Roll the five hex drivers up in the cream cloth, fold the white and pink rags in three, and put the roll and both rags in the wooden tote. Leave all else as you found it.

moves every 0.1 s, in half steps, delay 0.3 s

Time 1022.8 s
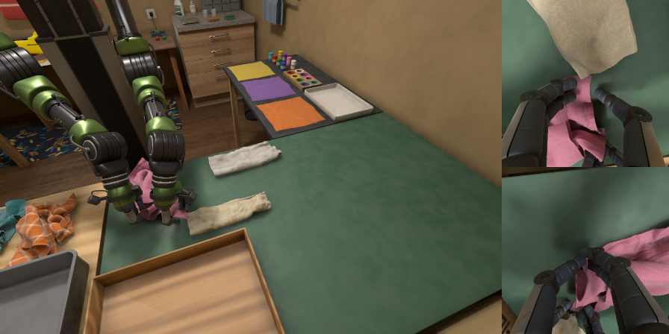C544 R409643343497600508469492595000t500494645i512500646m488505648e339554401 L440644345503599510470510405026t500523645i512479647m488479647e408569433

hold
hold
Lt500497501
hold
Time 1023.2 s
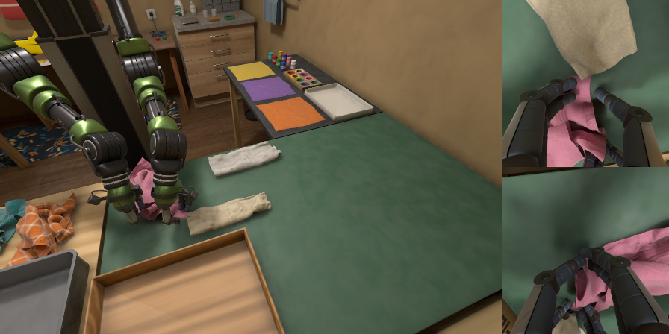C544 R410643343497600508469492595000t500494645i512500646m488505648e339554401 L440645345502600507470507405026t500522645i512479647m488479647e408570435

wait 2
Lt500492499i500505500m500506500
hold
Li500505500m500506500
Lt500494500i500505500m500506500
Lt500494500i500505500m500506500
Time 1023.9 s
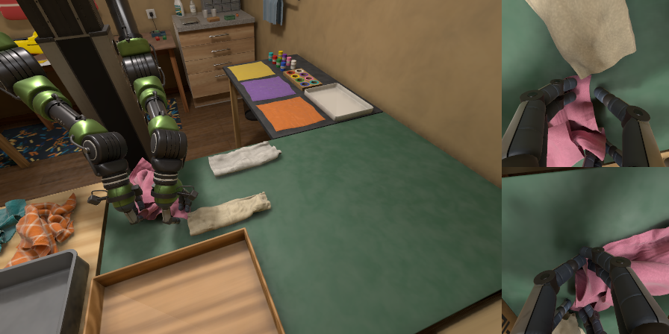C544 R409643343497600508469492595000t500494645i512500646m488505648e339554401 L440644345502600506470506405024t500521646i512480647m488480647e408570435

Li500505500m500506500
Lt500494500i500505500m500506500
Lt500494500i500505500m500506500
Lt500494500i500506500m500506500
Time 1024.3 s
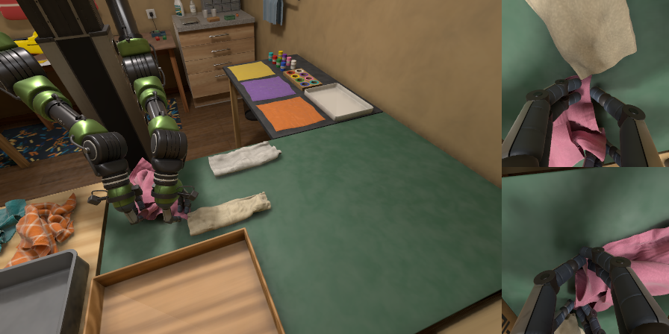C544 R410643343497600508469492595000t500494645i512500646m488505648e339554401 L440645345502600506470506405010t500515646i512486647m488488647e408570435

Lt500494500i500506500m500506500
Lt500494499i500506499m500506499
Lt500493499i500506499
Lt500495498i500502499
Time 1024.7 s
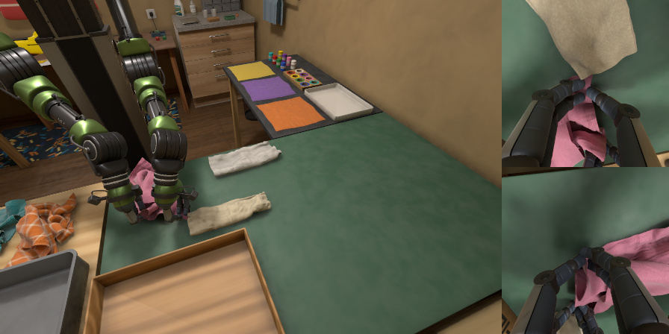C544 R410643343497600508469492595000t500494645i512500646m488505648e339554401 L440645345502600506470506405000t500509646i512492647m488494647e408570435

Lt500492496i500504498m500507497
Lt500490495i500506497m500509496
hold
hold
hold
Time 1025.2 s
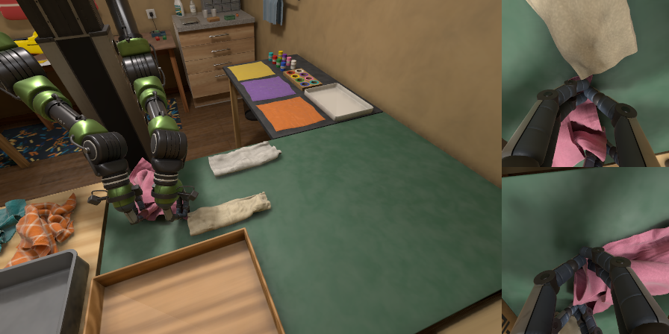C544 R410643343497600508469492595000t500494645i512500646m488505648e339554401 L440645346502600507470507405000t500506646i512498646m488497647e408570435

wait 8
Lt500484492i500509496m500513494
Lt500476486i500516491m500520489
Lt500473483i500519489m500523487
hold
hold
hold
L496500501
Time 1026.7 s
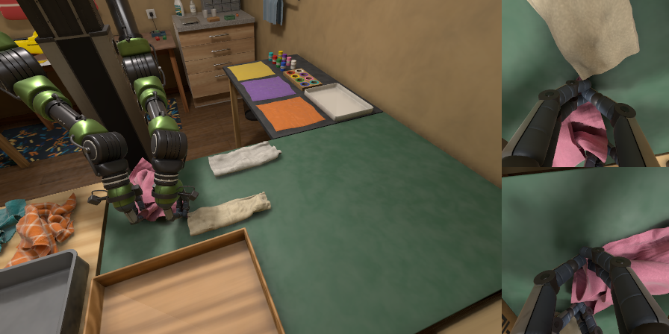C544 R410643343497600508469492595000t500494645i512500646m488505648e339554401 L440645346502600507470507405000t500502644i512500645m488500646e408570435

L495496502
L495490502
L494484504
L494480504i500517490
L494478504t500478486
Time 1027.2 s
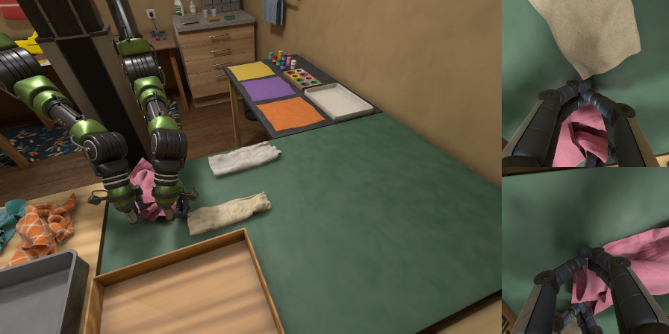C544 R410643343497600508469492595000t500494645i512500646m488505648e339554401 L440645346502600507470507405000t500501643i512500645m488501645e408570435

L495480502
L495486502
L497490503t500499500i500500499m500499500
Lt500501500i500498500m500497500
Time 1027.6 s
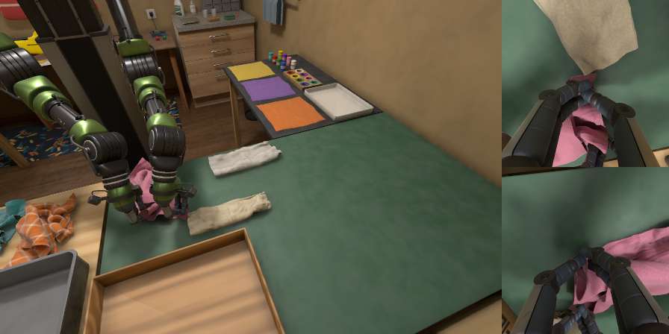C544 R410643343497600508469492595000t500494645i512500646m488505648e339554401 L439642347502600507470507405000t500501643i512500645m488501645e407571437

Lt500501500i500498501m500497500
L497498501t500499499i500501500m500500499
Lt500501500i500499500m500499500
hold
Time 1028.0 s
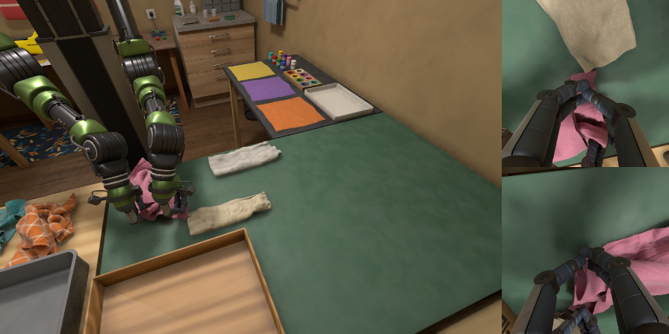C544 R410643343497600508469492595000t500494645i512500646m488505648e339554401 L439641347502600507470508405000t500503644i512497646m488498646e406571437

hold
L499498502500498500500
L499498502500496500500t500505501i500495501m500494501
L499498502503492499500t500515501i500486501m500485501
L499496502503488499500t500520501i500482501m500482501
L499496502503486499500i500484501m500484501
L499496502503486499500m500491500
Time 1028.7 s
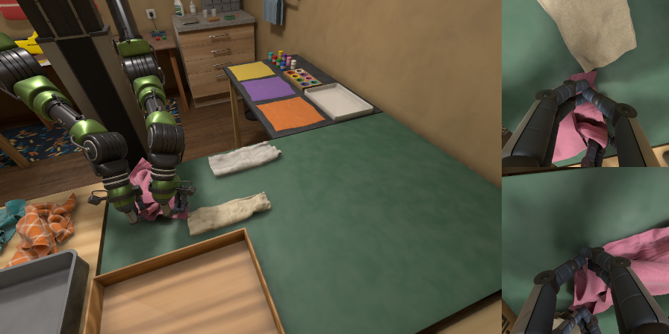C544 R410643343497600508469492595000t500494645i512500646m488505648e339554401 L439641347502600507470508405000t500504644i512496645m488497646e406571437

L499498504503486499500i500496500
L499496504503486499500
L501496504503486499500
L501496503503486499500
